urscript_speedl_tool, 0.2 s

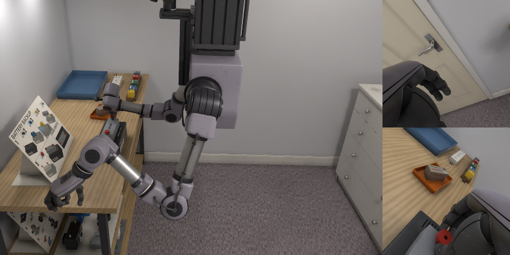R -386 948 1750, -1 100 -1, -9 1 100, 16, tips 16 32 124, 22 64 125, 5 62 125, -12 43 56, -28 40 51. L -368 817 904, 0 100 0, 96 0 27, 60, tips 15 -9 124, 24 -84 125, 5 -84 125, -11 -40 66, -27 -37 59. Base. Camera 1099, 2 50 87, 100 -4 0

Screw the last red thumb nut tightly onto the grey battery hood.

speedl(in_tool([0.003, -0.002, -0.004, 0.00, 0.00, 1.86]), a=5) # right
rq_move(253) # right
set_thumb([-0.002, -0.020, 0.008]) # right
set_index([0.000, 0.010, 0.005]) # right
set_middle([0.000, 0.011, 0.007]) # right
set_ring([0.000, 0.000, 0.000]) # right
set_little([0.000, 0.000, 0.000]) # right
speedl(in_tool([0.000, 0.000, 0.000, 0.00, 0.00, 0.00]), a=5) # left
rq_move(95) # left
set_thumb([0.000, 0.000, 0.000]) # left
set_index([0.000, 0.000, 0.000]) # left
set_middle([0.000, 0.000, 0.000]) # left
set_ring([0.000, 0.000, 0.000]) # left
set_little([0.000, 0.000, 0.000]) # left
set_base([0.000, 0.000, 0.00])
